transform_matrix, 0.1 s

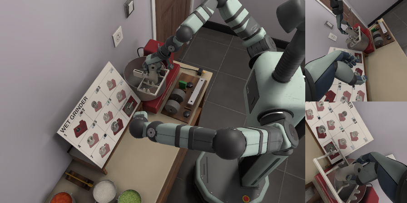R 555 -161 1130, -2 1 -100, 100 -9 -2, 33, tips 13 16 104, 18 60 105, 4 63 105, -11 56 102. L 564 150 1146, 1 0 -100, -17 98 0, 45, tips 12 -11 104, 18 -68 106, 3 -68 105, -10 -69 102. Base. Camera 450 640 2085, 8 -55 -83, -100 -9 -4
right matrix: 0.088 0.996 -0.017 0.555 0.996 -0.088 0.008 -0.161 0.007 -0.018 -1.000 1.130; gripper: 0.033; thumb: 0.013 0.016 0.104; index: 0.018 0.060 0.105; middle: 0.004 0.063 0.105; ring: -0.011 0.056 0.102
left matrix: -0.985 -0.173 0.010 0.564 -0.173 0.985 -0.003 0.150 -0.009 -0.005 -1.000 1.146; gripper: 0.045; thumb: 0.012 -0.011 0.104; index: 0.018 -0.068 0.106; middle: 0.003 -0.068 0.105; ring: -0.010 -0.069 0.102
base: 0.000 0.000 0.000

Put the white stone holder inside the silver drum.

right matrix: 0.088 0.996 -0.015 0.581 0.996 -0.088 0.006 -0.207 0.005 -0.015 -1.000 1.130; gripper: 0.018; thumb: 0.014 0.039 0.098; index: 0.018 0.046 0.101; middle: 0.004 0.056 0.103; ring: -0.010 0.055 0.102
left matrix: -0.985 -0.173 0.010 0.564 -0.173 0.985 -0.004 0.151 -0.009 -0.006 -1.000 1.146; thumb: 0.013 -0.011 0.104; index: 0.018 -0.068 0.105; middle: 0.004 -0.068 0.105
